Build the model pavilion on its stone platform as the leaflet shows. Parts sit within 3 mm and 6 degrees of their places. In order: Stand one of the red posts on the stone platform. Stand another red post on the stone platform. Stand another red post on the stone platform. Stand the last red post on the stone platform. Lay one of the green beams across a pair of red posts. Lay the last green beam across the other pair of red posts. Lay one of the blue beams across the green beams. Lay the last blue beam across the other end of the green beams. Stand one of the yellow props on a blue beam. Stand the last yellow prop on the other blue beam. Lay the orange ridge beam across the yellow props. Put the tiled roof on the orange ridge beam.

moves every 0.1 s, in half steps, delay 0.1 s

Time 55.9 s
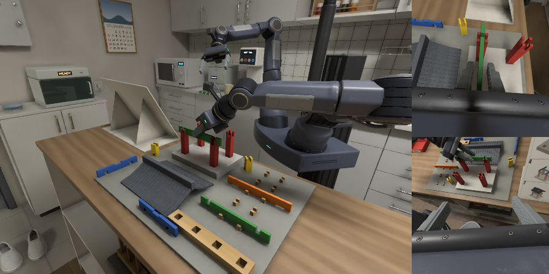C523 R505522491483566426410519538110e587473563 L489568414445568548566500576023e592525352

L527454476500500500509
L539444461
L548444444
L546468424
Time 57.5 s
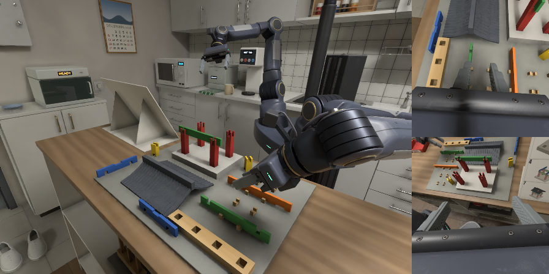C523 R505522491483566426410519538110e587473563 L517575344445567549566499575032e620547348

L494536479
L493520498
hold
L501498504498500501500
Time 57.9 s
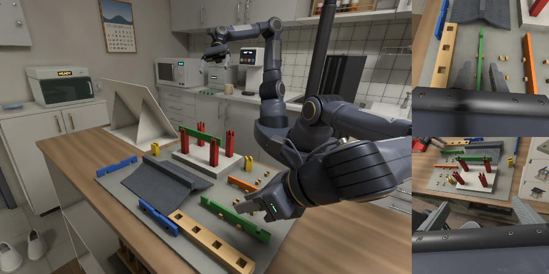C523 R505522491483566427410519538110e587473563 L516581340445568549566499575032e618550348

hold
L501498502
L494512508
L486528516
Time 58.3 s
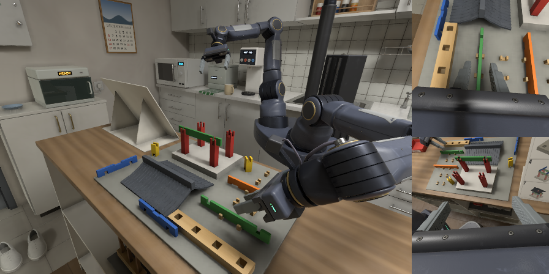C523 R505522491483566427410519538110e587473563 L516582340445568548566500575032e618550348

L481538522499500498500
L478538520
L482534519
L489526513
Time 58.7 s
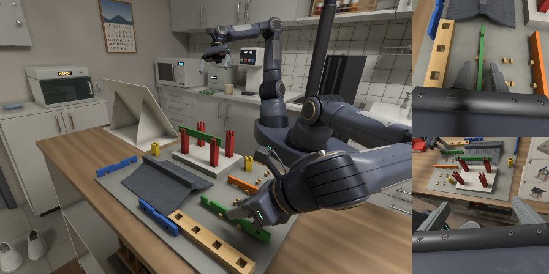C523 R505522491483566427410519538110e587473563 L512590344445568548566499575032e615555348

L496512507
L499500504
hold
L502496501500500500468
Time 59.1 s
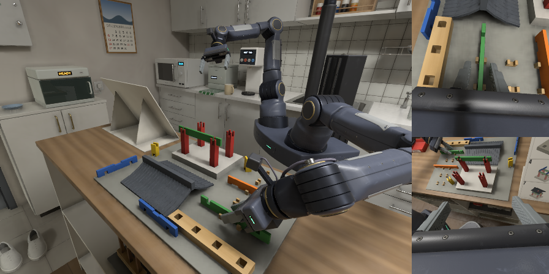C523 R505522491483566427410519538110e587473563 L510593345445568548566499575032e614556348

L502498501
hold
hold
hold
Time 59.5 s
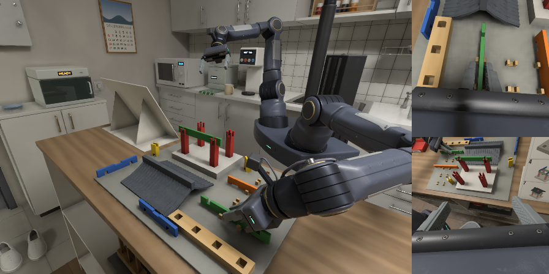C523 R505522491483566427410519538110e587473563 L510593345445568548566499575009e614556348

hold
L501494502
L501486502
L502474501
L502468501
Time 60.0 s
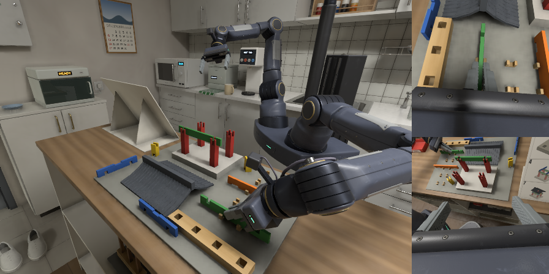C523 R505522491483566427410519538110e587473563 L510592345446568548566499575007e614555347

L502468501
L501480504
hold
hold
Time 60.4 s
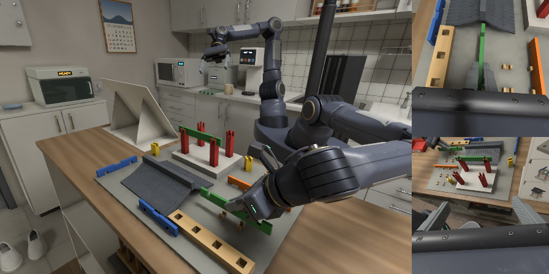C523 R505522491483566426410519538110e587473563 L510587345445568548566499575007e614552347

hold
L501472504
L503446510
L501426527
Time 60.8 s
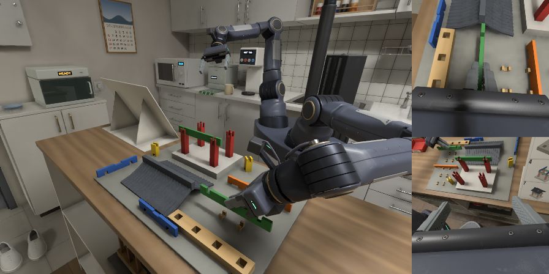C523 R505522491483566427410519538110e587473563 L510581346445568548566499575007e614549347

L499418544
L498418563
L496426580
L495438592
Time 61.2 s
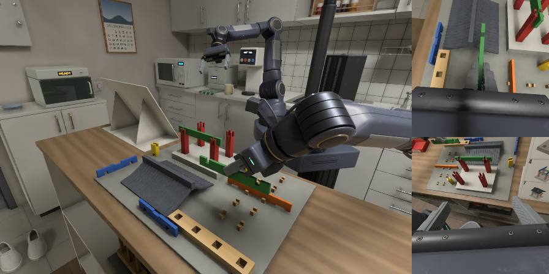C523 R505522491483566427410519538110e587473563 L509564358445569548566499575007e616539348

L495448600
L496460602
L494468605
L495474607
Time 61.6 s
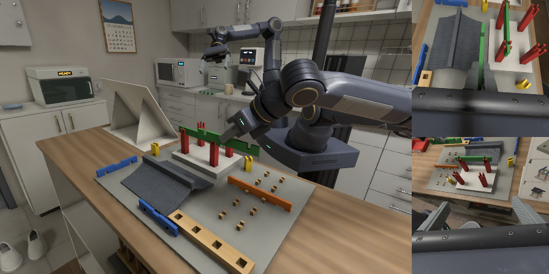C523 R505522491483566427410519538110e587473563 L508555381445569548566499575007e616530350

L495480607e487454512
L495486609
L495492607
L493498609
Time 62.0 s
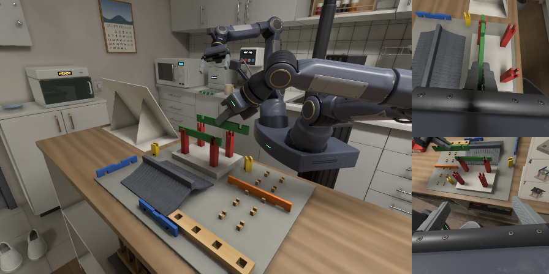C523 R505522491483566427410519538110e587473563 L506552404445569548566499575007e612520353

L495504607
L496512602
L496520590
L499532560498502501500
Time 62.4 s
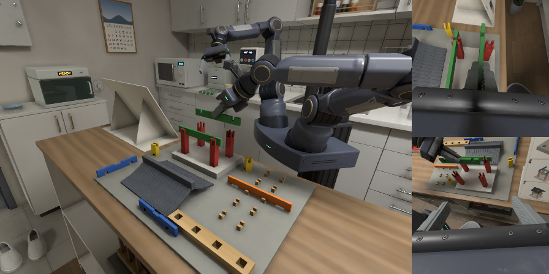C523 R505522491483566427410519538110e587473563 L504555424446569548566499575007e605513356

L500536531
L501524510
hold
hold
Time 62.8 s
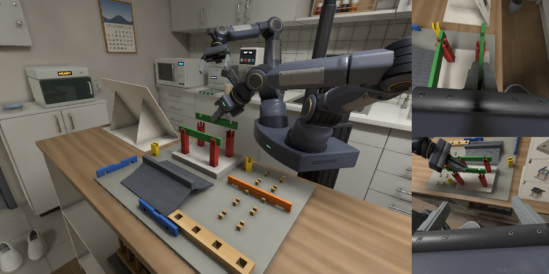C523 R505522491483566426410519538110e587473563 L504561431446569548566500575007e599509358

hold
L502502499501498502500e503494505
L502508501e503492505
L504514501
L502516501500500500500
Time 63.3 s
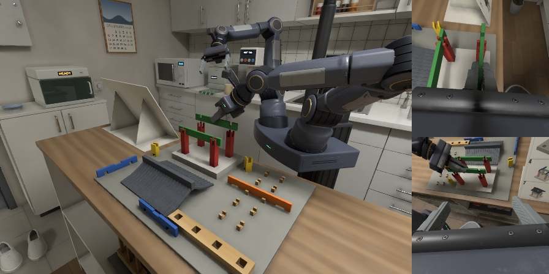C523 R505522491483566426410519538110e587473563 L504562431445568548566500575007e600508359

L502518499
L502518501
L502518501
L502516501
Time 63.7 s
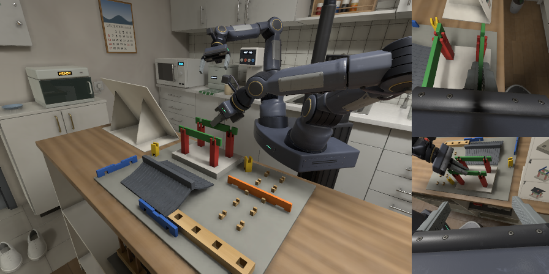C523 R505522491483566426410519538110e587473563 L504566430445568548566500575007e599509359

hold
hold
hold
L502498501500500500516
hold
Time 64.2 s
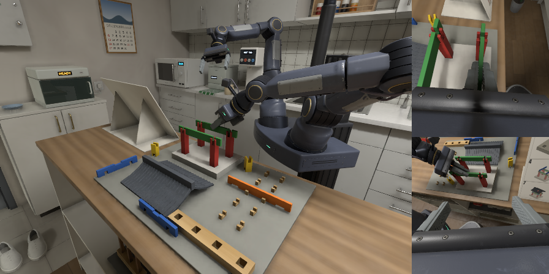C523 R505522491483566426410519538110e587473563 L504568430445568548566500575007e598509359

hold
hold
hold
hold
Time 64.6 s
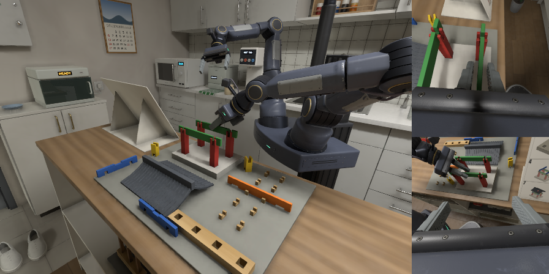C523 R505522491483566426410519538110e587473563 L504568430445568548566500575023e598509359

L509488494
L521466484
L529448468500500500509
L531440453
